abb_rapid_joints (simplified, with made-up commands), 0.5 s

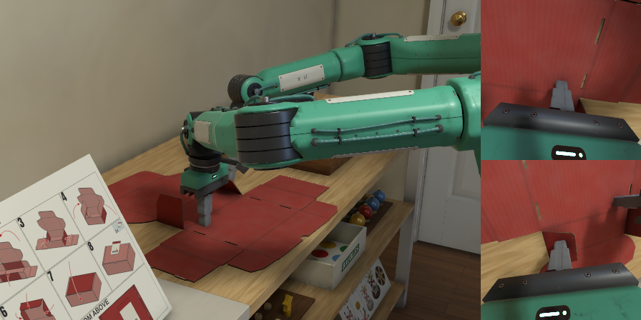R joints 80 15 -92 70 -89 66 -119, 692 22 51, 5 31 -95, 12 94 32, 0. L joints 84 33 -101 81 87 -75 41, 667 193 15, 0 0 -100, 14 99 0, 0. Torso joints 586. Base. Camera 19 1403 664, 40 -85 -35, -90 -43 2
T_ROB_R: MoveAbsJ [80.3,15.0,-91.9,69.8,-88.6,66.2,-119.4], v10, fine, tool0;
T_ROB_R: g_MoveTo 0.0;
T_ROB_L: MoveAbsJ [83.6,32.5,-101.2,80.6,86.6,-74.7,40.8], v10, fine, tool0;
T_ROB_L: g_MoveTo 0.0;
Set_torso [586.1];
Set_base [0.0,0.0,0.0];

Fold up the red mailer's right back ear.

T_ROB_R: MoveAbsJ [78.9,11.4,-94.0,67.8,-90.9,65.3,-117.1], v80, fine, tool0;
T_ROB_L: MoveAbsJ [82.9,32.3,-101.5,80.0,86.3,-73.9,40.4], v10, fine, tool0;
T_ROB_L: g_MoveTo 0.5;
Set_base [0.0,-0.1,0.0];
